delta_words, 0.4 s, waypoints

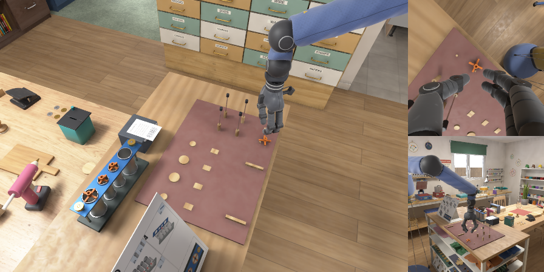R 255 796 712, 4 100 -6, 28 -7 -96, 26, tips 0 -25 177, 15 24 178, -15 23 178. Base. Camera 909, 2 77 63, 100 -2 0

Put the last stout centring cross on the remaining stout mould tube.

R right 4 down 73 near 2 tipaway 1t500500500i500500500m500499500 B500500500
